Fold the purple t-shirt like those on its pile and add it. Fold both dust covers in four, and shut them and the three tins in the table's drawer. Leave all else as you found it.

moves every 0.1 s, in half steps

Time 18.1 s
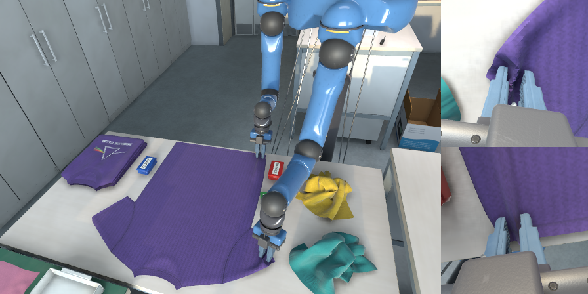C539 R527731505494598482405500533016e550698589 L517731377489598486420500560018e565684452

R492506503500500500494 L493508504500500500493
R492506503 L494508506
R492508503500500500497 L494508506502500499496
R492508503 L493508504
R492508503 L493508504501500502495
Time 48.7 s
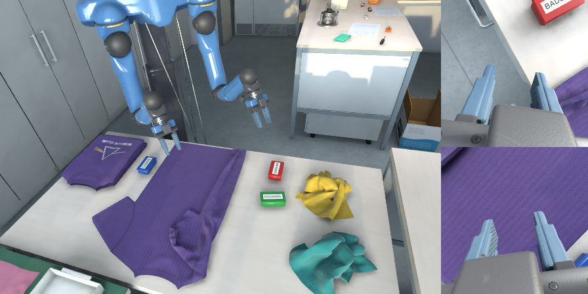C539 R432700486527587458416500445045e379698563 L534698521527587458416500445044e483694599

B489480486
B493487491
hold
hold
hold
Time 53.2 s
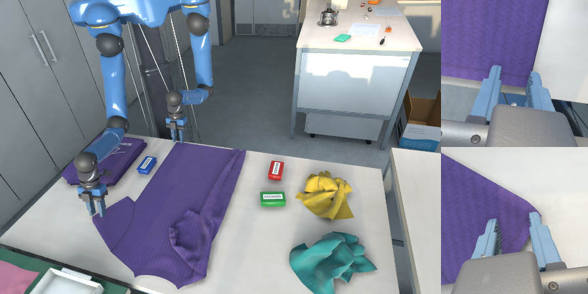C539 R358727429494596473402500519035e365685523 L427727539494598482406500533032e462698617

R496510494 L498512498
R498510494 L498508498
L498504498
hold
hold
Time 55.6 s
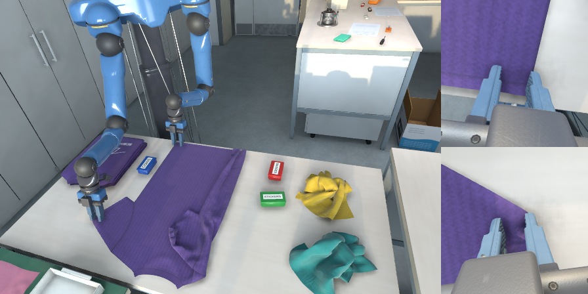C539 R357731427494596472402500520026e365684522 L426731538494598481406500533032e462698618

hold
R500510500
hold
R500510500502500498496 L500506498502500502495
R504510500 L502506498
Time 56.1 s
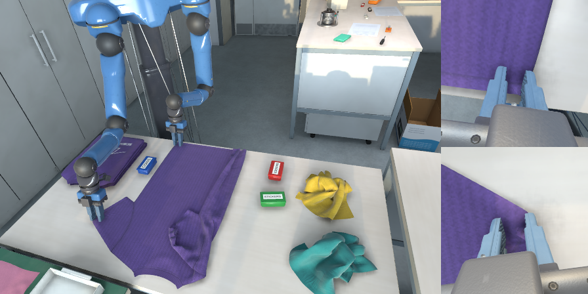C539 R357731427495596473402500520024e365684522 L426731538493598482406500533020e462698617

R506510498500500500490 L504506498502500500494
R506512498 L506506496
R506512500502500500494 L506504496500500500495
R508510500 L506506498
R508510498500500498496 L506506498500500500497
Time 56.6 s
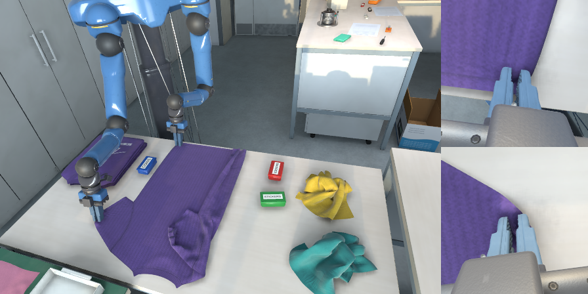C539 R358731426494596473402500519004e365684521 L427731538494598482406500533005e462698618

R506512498 L506506496
R506512500502500500495 L506506496
R508512500 L506506498
R508512500 L506506498
R508512500 L508506496502500500500
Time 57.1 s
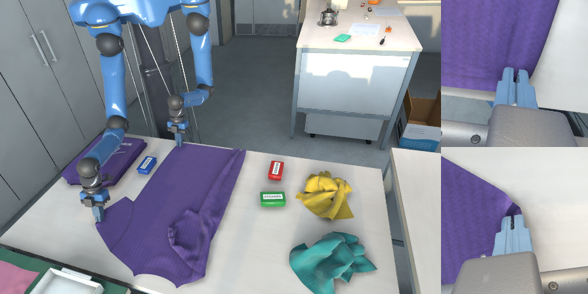C539 R359731426494596473402499519002e366684521 L428731537493598482406500533005e463698618

hold
R504510500
hold
R502512500
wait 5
R508504498500500498500 L506504498500500502500
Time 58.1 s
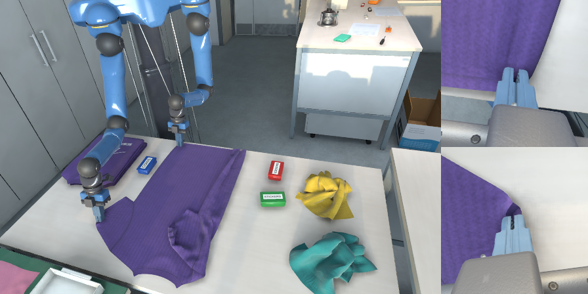C539 R360731426494596473402499519002e366684521 L429731537493598482406500533005e463698617

R514496497 L508500496500500504500
R518486495 L508498496500500504500
R520478495 L510494498500500506500
R522472493498498500500 L510490498500500508500
R524468493496498500500 L510488498502500508500
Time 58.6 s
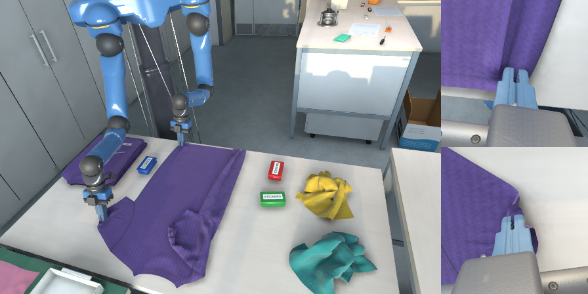C539 R365727425495596472402500519002e368683520 L431730536488598482406495533004e463698618

R528464491 L512486497502500508500
R530464489498498500500 L514484495500500508500
R535460487496498500500 L514484495500500510500
R539458488496498502500 L516484495500498510500
R543456486496496502500 L518484495502498510500
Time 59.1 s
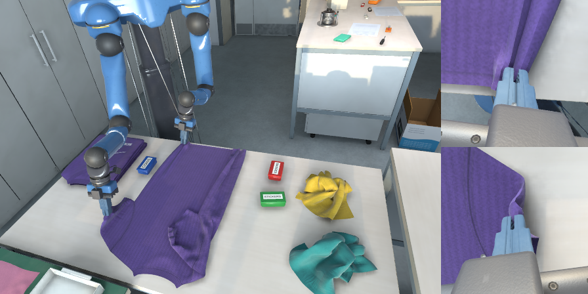C539 R374716422495595469402500517002e372681517 L435726535479596482407486533004e463698618

R547454484494496500500 L518482493502500510500
R549452484494498500500 L520482493500500510500
R551452482494498500500 L522482493499500512500
R555454482494496502500 L524482493501500512500
R559454480494498502500 L524482491501498512500
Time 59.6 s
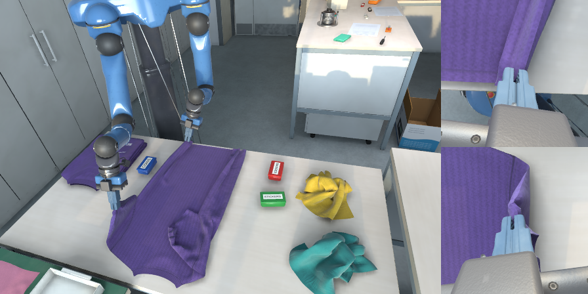C539 R388703417495593464401500514002e378676512 L441721533469594483409476532004e463698616

R561456481494498500500 L524482491501498512500
R561462479492496500500 L526484491501500512500
R561468479490496502500 L526488491499500512500
R563478479490498502500 L526492491499498512500
R559494480490498500500 L524498493501498512500
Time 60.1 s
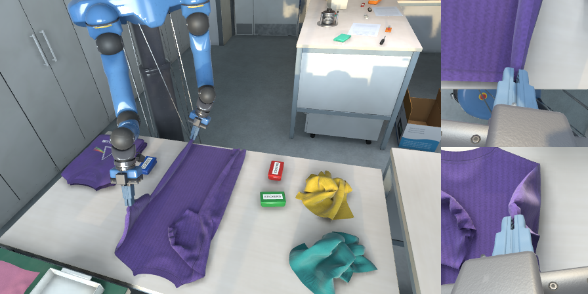C539 R405694411495590457401500512002e387670507 L448717530458589483412465531004e464698612

R553512484492496500500 L522504493501498512500
R549524484492496500500 L520508493499498512500
R547530484490496502500 L518510493499498512500
R547534484490496502500 L518512493501498512500
R547538486490498500500 L520514493502498510500
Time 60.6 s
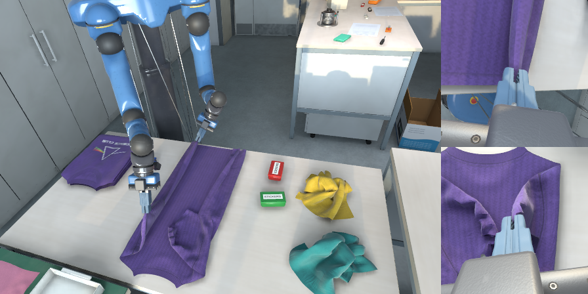C539 R419700406496586449400500509002e393669508 L454719528448584483416454529004e466698611

R543538486488498499500 L520514495500498510500
R541538488490496500500 L518514495499498512500
R538538490490496500500 L516514495501498512500
R537538488490498500500 L514514495502498510500
R532538489490498502500 L514512495502498508500
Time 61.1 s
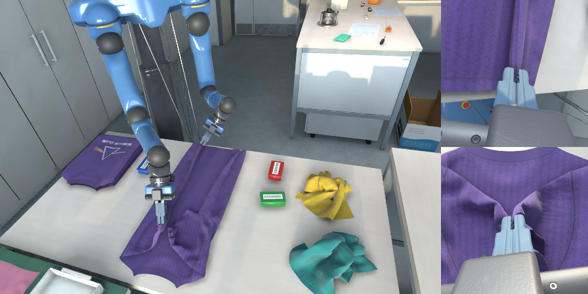C539 R430711402497581441400501507002e397668509 L459723527440578482421445527004e467698609

R530536491490496502500 L514512495502498510500
R528534491490496500500 L512512497500500510500
R526530491492498500500 L510512498500500508500
R522526493492498500500 L508510498502498508500
R518524495492498500500 L508508496502498508500
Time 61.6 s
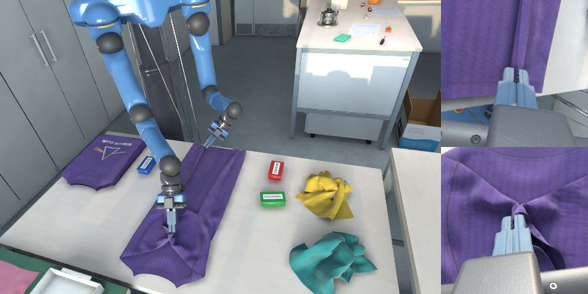C539 R438721400498575434400501504002e402664508 L462727525433572482426438526004e469697608

R516524495492498500500 L508508496500498506500
R516520495494498500500 L508506498500498506500
R514516497494498500500 L506506498502498506500
R510512496 L504506498502500504500
R506508498498500500500 L502502500500500502500
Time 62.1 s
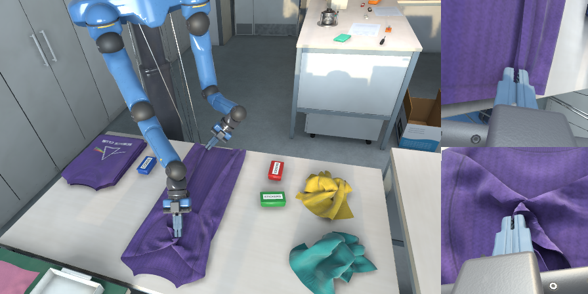C539 R442726398499571430400501503002e405659505 L464729525429568482430433525004e470697606

L500500500
hold
hold
hold
hold
R504496498496496500500 L502498500
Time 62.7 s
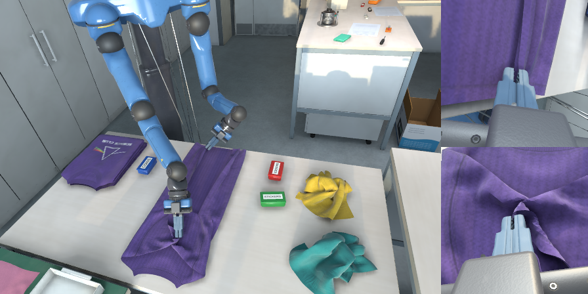C539 R442726398499571429400501503002e405659505 L464729525429568482430433525004e470697606

R510492498494494500500
R514490499492494500500 L502498500
R516492499490492502500 L504498498
R518494497488490501500 L506498498
R520496497488490499500
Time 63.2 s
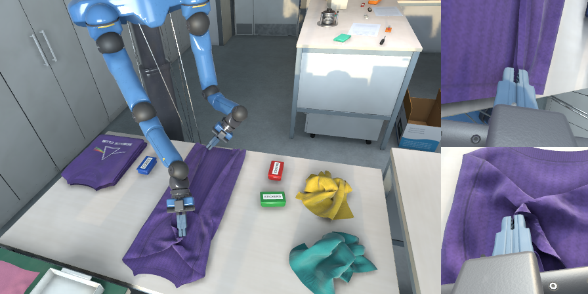C539 R447724397504564423400500495002e405662508 L465728524429568482430433525004e471697606

R518502497490490500500 L504500498
R516506497492492500500 L504500498
R512506497492494498500
R510504496494494498500 L502500500
R506504498
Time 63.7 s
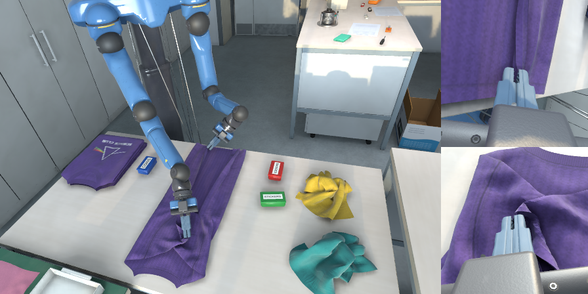C539 R450726397510559420401500488002e406660507 L466728524429568482430433525004e471697605

hold
hold
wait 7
L500500500500500502500
hold
R500498500500500500510 L502498500500500498504
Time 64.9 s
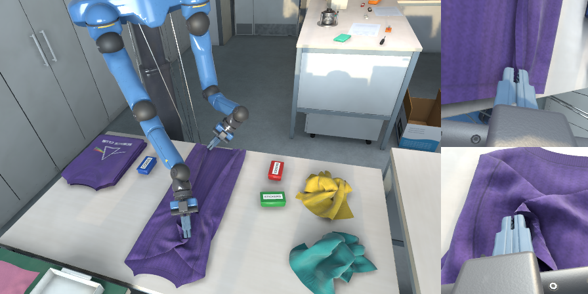C539 R450726397509559420401500488002e407659506 L466728524429568482430433525004e471697605

R500498500500498500506 L502496498498500494500
R502500500500498500510 L502496498498502492508
R502500500 L502498500498502490500
R504498498500498502508 L504496498496500490510
L504496498496500490500
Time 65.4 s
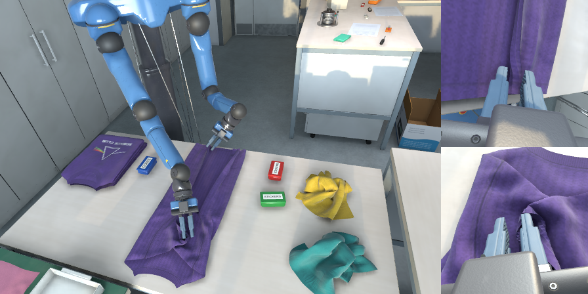C539 R451726396510559420401499487017e407659506 L467727524435573481425440527018e471697606

R502496500500500500505 L504498498497502488504
R504498502500500500500 L506500498497502486500
R504496500498498500504 L506498498497500484504
R506496500 L508498498495500482500
R506498502500498500503 L510500496493500480503
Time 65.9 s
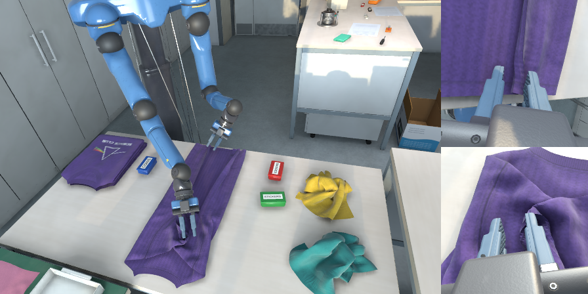C539 R452725396511558419401499486026e407658506 L469727523445581479418451529026e469697607

R508494502 L512500497495500480500
R506494502498500500503 L512500497495500480503
R504492500498498500500 L512498495493500480500
R502490502502498500500 L514498497493498478500
R502482506504498500500 L520494497493496478500
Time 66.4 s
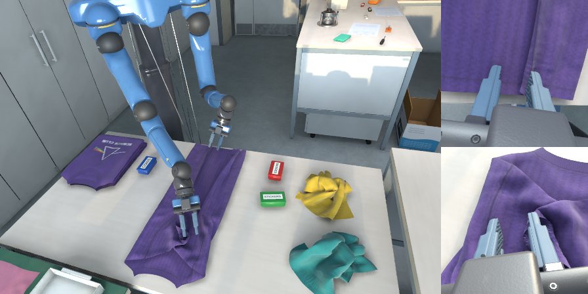C539 R454723397512559420401499485032e407660507 L473727522464589472409473531032e467698609

R501474512506498500500 L524490495493494478500
R499466516506498500500 L526488495493494476500
R499462520506496502503 L528486495493494476503
R501464522506496502500 L528484497493492478500
R501468524508498500500 L528482497493492480500
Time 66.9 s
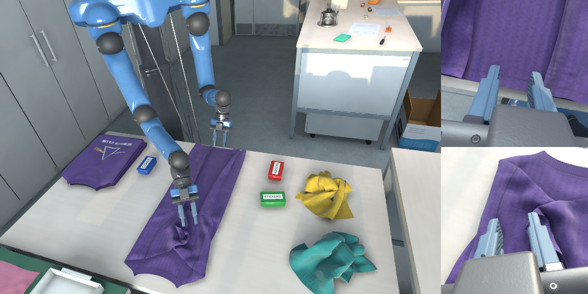C539 R454714402514563424402499482032e403669514 L481723520487593465403496526035e466698612

R497474526508498500500 L528482499495490488500
R495478528508498502500 L526484501496486496500
R491482532508498502500 L524484501498484500500
R487480533508498502500 L524482501498484500500
R480482539510498502500 L524482503496484500500
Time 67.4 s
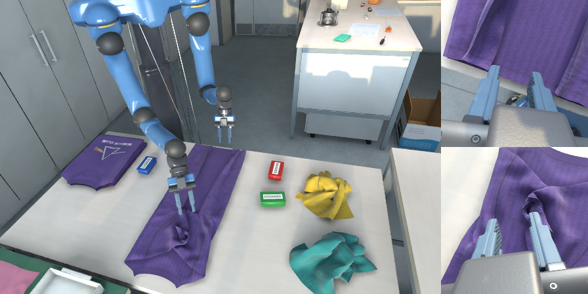C539 R451708411514570430402499479035e401675519 L488718521495592460401500512035e466698612

R476480541510498502500 L524482503496484500503
R472482545508498502500 L524482505496484500500
R470482549508498502503 L524480505496484498500
R466484551510498502500 L526480505496484498500
R464484555510498502500 L526480505496484500500
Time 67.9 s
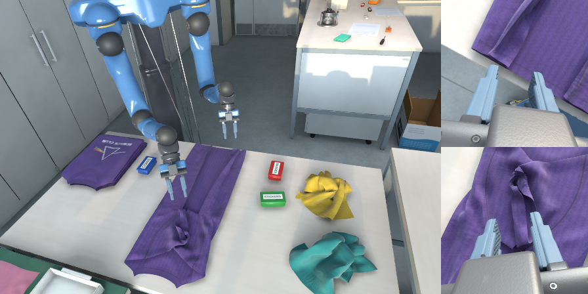C539 R443703425514576436403499477038e395682526 L495713522502590456400501497038e466698613

R460486558508498502500 L526480507496484500500
R455486560508500502500 L526480509496486500500
R451486564510500502500 L528478509498486500500
R449488568510498502500 L528478509498484500500
R447492570510498502500 L528478511496484500500
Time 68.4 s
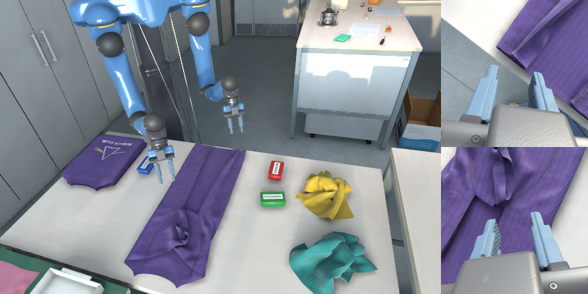C539 R432699441514581442403499475038e388689536 L502708524508589455401500483038e467698612

R443492572510498502500 L526478511496484500500
R441492576508498502500 L526478511496484500500
R439494580508500502500 L527476513496484500503
R436498583510500502500 L529476515498484498500
R441498578510498502500 L527478513498486498500
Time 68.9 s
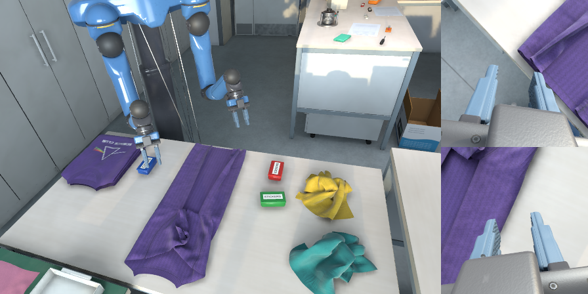C539 R414697465514586450404500473038e378695550 L510701528516587453406500467041e469698611

R464500545 L514488507498492500500
R488502511 L504496502
hold
hold
hold
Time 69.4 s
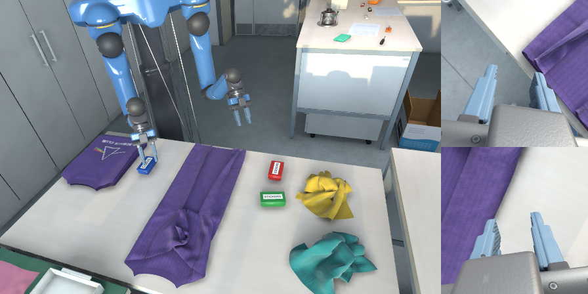C539 R411697468514587452404500473038e376696553 L511700528517587453406500465041e469698611

hold
hold
B499503497
B498508492
B497514486
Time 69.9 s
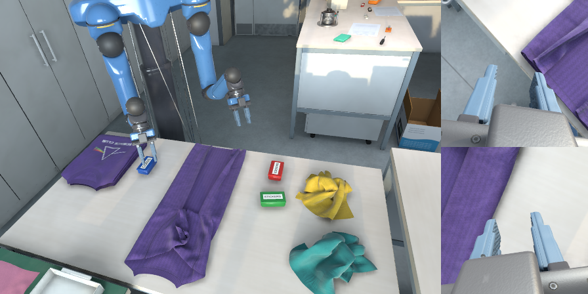C539 R409698470513587452403500474038e376696555 L511700528516587453406500467041e470698611

B496520482
B495525477
B494530472
R502498502 B493535468
B492539464
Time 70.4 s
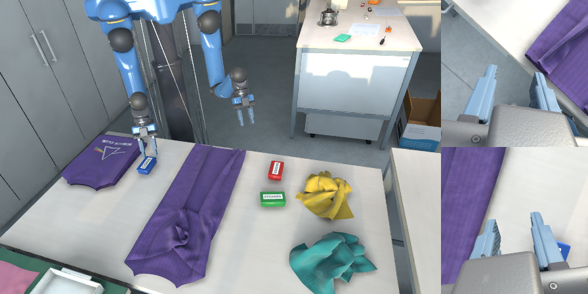C539 R408697480508587450401500485038e383696567 L515700528511587452403500477041e482698614

B492542460
B492546457
B491549454
B491551452
B491553450
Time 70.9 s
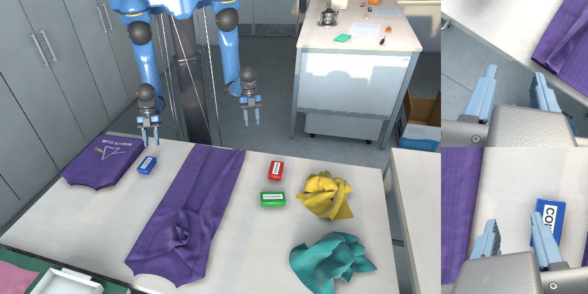C539 R407697496500586450400500500038e397696587 L520700526504587450400500492041e502698616

B491555449
B490556448
B490556448
B490556448
B491554449
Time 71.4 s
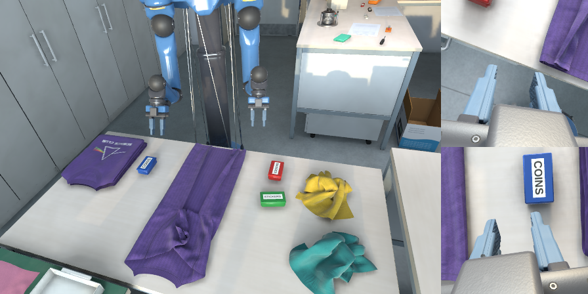C539 R411697518489586451403500522038e418696607 L528700522492587451401500514041e527698615

B491553451
B491551452
B491549454
B492545457
B492542461
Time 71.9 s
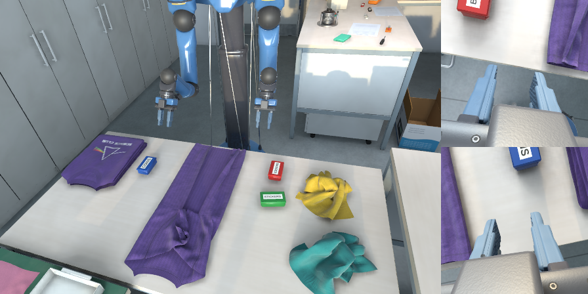C539 R416697535480586454408500539038e441696621 L532700518484587453405499532041e549698609

B492538464
B493534468
B494529473
B495524478
B496519482
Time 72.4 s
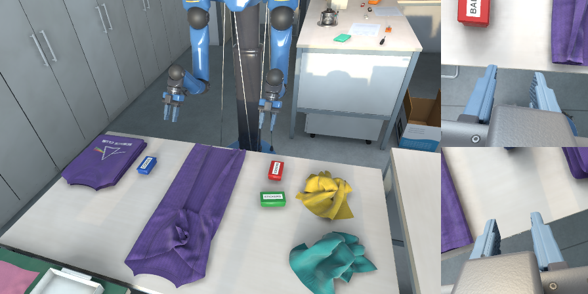C539 R422697544475586456413500549038e456696628 L535700515479587455409499542041e562698603

B497514487
B498508492
hold
hold
hold
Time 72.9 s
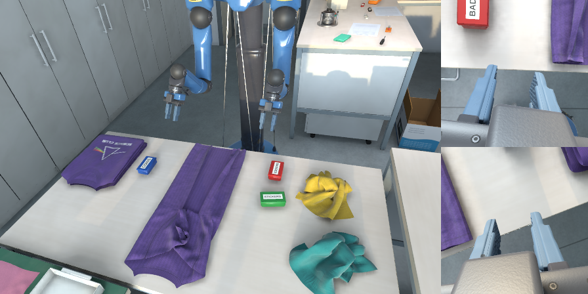C539 R422697546474586457414500551038e460696630 L535700514478587455410500544041e565698602

R500494500 L500494500
R503480500e500482500 L503480500e500482500
R503464500e500464500 L503464500e500464500
R500452500e499456499 L500454500e500456497
R499450501e497458494 L499450501e499458496
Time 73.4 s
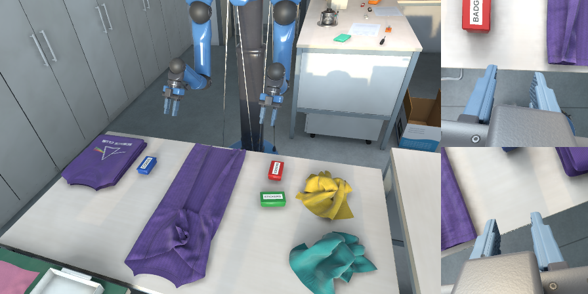C539 R422688546474586457414500551038e459690629 L535691514478587455410499544041e565691601

R499456501e499460499 L499454501e500460497
R500466500e501462504 L500466500e501462504
R500480500e503468509 L500482500e504468510
hold
hold
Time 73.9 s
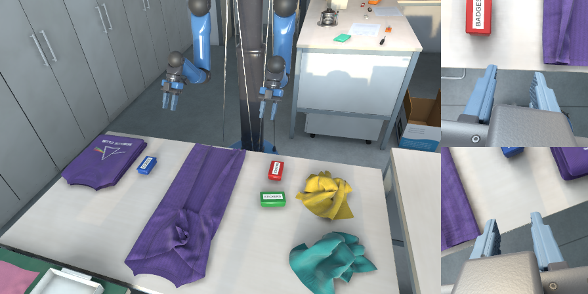C539 R422682546474587457414500551038e460681630 L535685515478587455410500544041e565682602

L500498500
hold
hold
E509500
E532500
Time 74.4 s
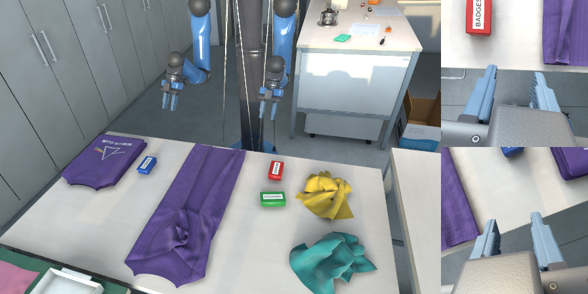C539 R422682546474587457414500551038e460681630 L535685514478587455410500544041e565683602

E562500
E583500
E585500
E564500
hold
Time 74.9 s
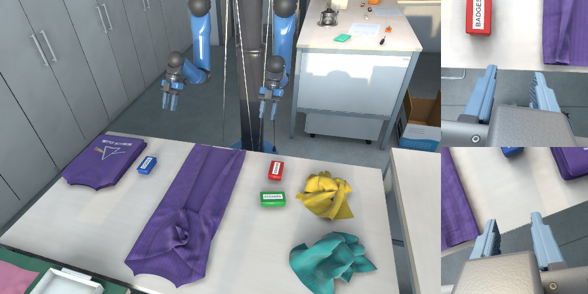C539 R422682546474587457414500551038e460681630 L535685514478587455410500544041e565683602

hold
hold
hold
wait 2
L500500500
R506504498502494499500 L497504499502504499500
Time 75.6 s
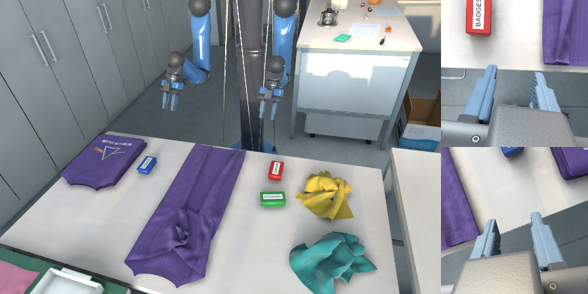C539 R422682546475587457414500550038e460681630 L535685514478587456410500544041e565683602

R511508496503488501500 L495508498501508497500
R514510497504486501500 L492510496501510497500
R514512497504484499500 L492510496503512497500
R516514497504482499500 L492510496503512497500
R516516497506482500500 L490512497503514497500
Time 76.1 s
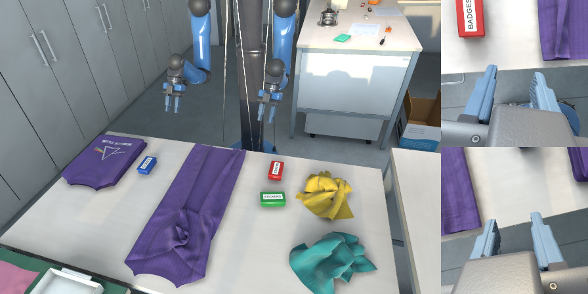C539 R426686545481588457407498536038e460682630 L533688513476589460415501553041e565682600

R520516495506480500500 L488514496505514496500
R519516494506478500500 L488514496504514494500
R519518494506476500500 L488514496502516495500
R520518495506476500500 L488516496505518496500
R521518495506474500500 L488516496505518496500
